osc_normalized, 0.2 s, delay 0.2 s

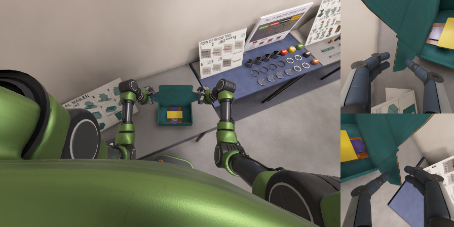R 598 -57 208, 50 47 -73, 84 -5 54, 32, tips 0 -25 145, 12 24 147, -12 24 147. L 520 248 209, 66 -17 -73, -71 -45 -54, 32, tips 0 25 145, 12 -24 147, -12 -24 147. Base. Camera 90 15 1015, 37 9 -92, 24 -97 0

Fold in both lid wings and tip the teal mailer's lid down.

[-0.004, 0.003, -0.002, 0.000, 0.000, 0.000, 0.50, 0.000, 0.000, 0.000, 0.000, 0.000, 0.000, 0.000, 0.000, 0.000, 0.000, 0.000, 0.000, 0.000, 0.000, 0.000, 0.50, 0.000, 0.000, 0.000, 0.000, 0.000, 0.000, 0.000, 0.000, 0.000, 0.000, 0.000, 0.000]
